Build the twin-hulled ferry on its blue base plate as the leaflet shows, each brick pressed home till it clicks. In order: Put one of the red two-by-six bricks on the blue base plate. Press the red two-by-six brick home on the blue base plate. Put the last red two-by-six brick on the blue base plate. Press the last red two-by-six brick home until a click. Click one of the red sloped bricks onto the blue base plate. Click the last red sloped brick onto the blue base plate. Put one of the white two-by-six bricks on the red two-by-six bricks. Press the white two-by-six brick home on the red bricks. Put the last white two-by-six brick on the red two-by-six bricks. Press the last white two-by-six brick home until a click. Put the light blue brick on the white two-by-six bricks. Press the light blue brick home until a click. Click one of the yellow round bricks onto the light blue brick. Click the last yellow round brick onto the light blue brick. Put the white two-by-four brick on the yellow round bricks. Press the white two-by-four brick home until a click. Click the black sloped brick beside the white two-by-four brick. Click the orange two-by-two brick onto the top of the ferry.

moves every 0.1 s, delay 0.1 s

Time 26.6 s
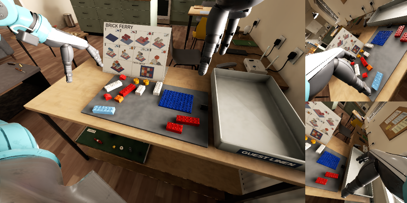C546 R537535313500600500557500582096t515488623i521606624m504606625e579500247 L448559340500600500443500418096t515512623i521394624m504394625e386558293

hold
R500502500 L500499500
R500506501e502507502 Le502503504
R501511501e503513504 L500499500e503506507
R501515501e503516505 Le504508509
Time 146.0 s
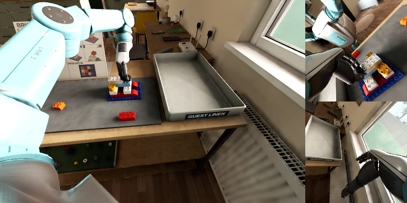C546 R575523281500600500557500582096t515488623i521606624m504606625e610499211 L473584369501600498494502600026t516474624i521433625m504433625e446528332

hold
hold
L498502499
L496504498500501499500
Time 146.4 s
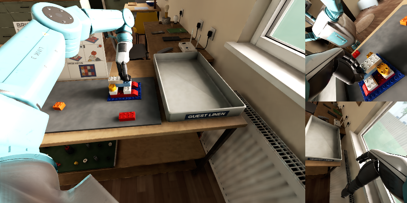C546 R575523281500600500557500582096t515488623i521606624m504606625e610499211 L473584369501600498494502600026t515474624i521433625m504433625e446528332

L496504499
L498503500
L499503500
L500504500
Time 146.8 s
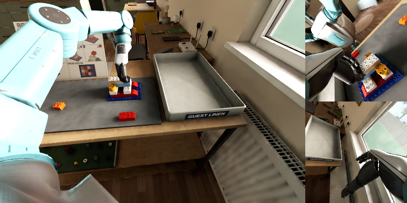C546 R575523281500600500557500582096t515488623i521606624m504606625e609499211 L472585368502600498495502600026t515474624i521433625m504433625e445528332

L500506501
L499509502
L499512502
L499514503
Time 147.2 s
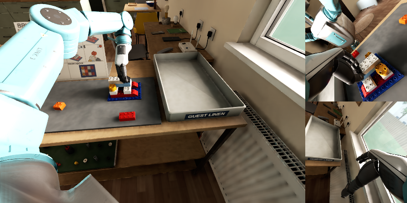C545 R575523281500600500557500582096t515488623i521606624m504606625e609499211 L472586369502600498495502600026t515474624i521433625m504433625e445529333

hold
L499513502
L499513501500500501500
hold
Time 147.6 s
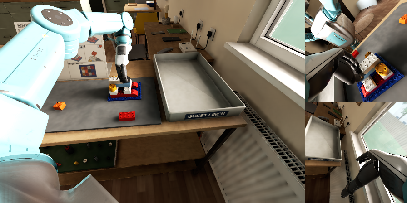C545 R575523281500600500557500582096t515488623i521606624m504606625e610499211 L472586369503600498495502600026t515474624i521434625m504433625e445529333

hold
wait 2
L499504501
L499496501
L499495501
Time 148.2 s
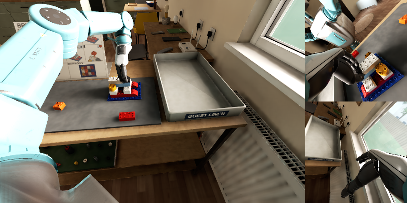C546 R575523281500600500557500582096t515488623i521606624m504606625e610499211 L472586368502600498495502600026t515474624i521433625m504433625e445529332

L499496500500499500500
L500500500
L500503500t502476493
L500504500
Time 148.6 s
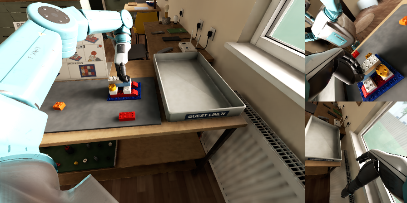C546 R575522281500600500557500582096t515488623i521606624m504606625e610499211 L471585368502600498494502600026t515474624i521434625m504433625e444528332

L500504500
L500506501
L500508501
L500510501
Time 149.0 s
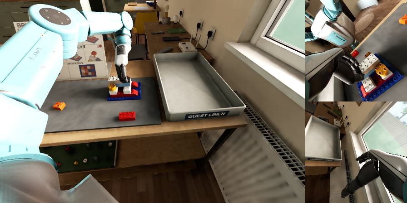C546 R575522281500600500557500582096t515488623i521606624m504606625e610499211 L471586369502600498494502600026t515474624i521434625m504433625e445529332

L500511502
hold
L500509501
hold
L500509500
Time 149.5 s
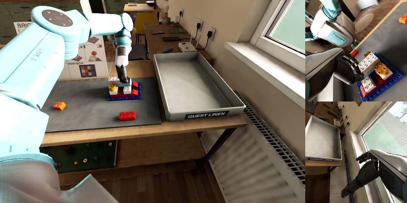C545 R575523281500600500557500582096t515488623i521606624m504606625e610499211 L471587369502600499494502600026t515474624i521434625m504433625e445530333

hold
hold
hold
L500504500t501488497i500508498m500504499
L500500500t500499500i500501500m500501500
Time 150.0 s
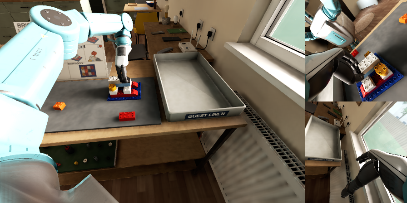C546 R575523281500600500557500582096t515488623i521606624m504606625e610499211 L471587369502600499494501600026t515474624i521434625m504434625e445529333

L500499500t500501500i500499500m500499500
L500499500t500501500i500498500m500498500
L500497500t500502500i500498500m500498500
L500494500t500502500i500498500m500497500
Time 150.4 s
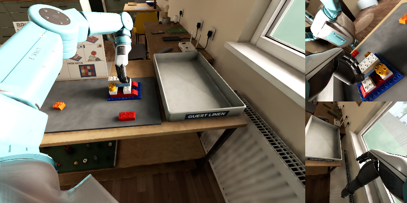C546 R575522281500600500557500582096t515488623i521606624m504606625e609499211 L471586368502600498494502600030t515477624i521431625m504431625e444529332

L498485499500499500500t500508500i500492500m500491500
L494478498500497500500t500511500i500488500m500488500
L483478493500490500500t500509500
L470483488500483500500
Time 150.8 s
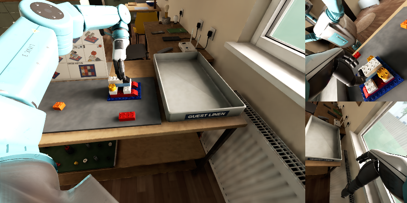C546 R575522281500600500557500582096t515488623i521606624m504606625e609499211 L469579368502600499491501600049t515485624i521422625m504421625e442526331

L461489485500478500500
L459494484500476500500
L458502484499476501500
L458509483499476501500
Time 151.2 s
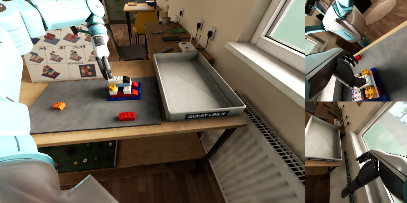C546 R575523281500600500557500582096t515488623i521606624m504606625e610499211 L453575361502600500459501591054t515488624i521419625m504419625e420524324

L458513483500476500500
L459515484500476500500
L459516484499477500500
L459516483499477500500
